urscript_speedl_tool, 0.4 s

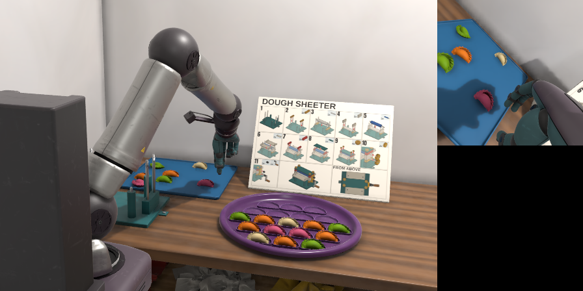R 17 464 1365, 0 100 0, 1 0 100, 40, tips 15 19 124, 24 74 126, 6 74 125, -10 41 66, -21 39 60. Base. Camera 547, 1 28 96, 100 -3 0

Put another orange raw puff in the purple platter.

speedl(in_tool([0.180, 0.139, 0.000, 0.01, 0.00, -0.10]), a=5)
rq_move(147)
set_thumb([0.000, 0.000, 0.000])
set_index([0.000, 0.000, 0.000])
set_middle([0.000, 0.000, 0.000])
set_ring([0.000, 0.000, 0.000])
set_little([0.000, 0.000, 0.000])
set_base([0.000, 0.000, 0.000])
